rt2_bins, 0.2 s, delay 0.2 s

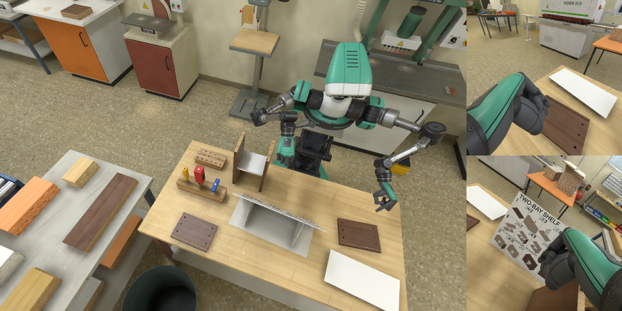R 609 -168 305, 8 19 -98, 99 12 11, 0, tips 21 44 80, 17 47 124, 6 44 74, -10 40 66, -22 39 60. L 626 292 177, 61 -25 -75, -49 -86 -11, 0, tips 21 -44 81, 17 -48 124, 6 -43 74, -10 -40 66, -22 -39 60. Base. Camera 1310 -228 1209, -58 -18 -80, -33 94 3

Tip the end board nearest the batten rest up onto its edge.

0 133 160 106 141 125 122 255 128 128 128 128 128 128 128 128 128 128 128 128 128 128 128 129 155 102 134 142 111 255 128 128 128 128 128 128 128 128 128 128 128 128 128 128 128 128 128 128
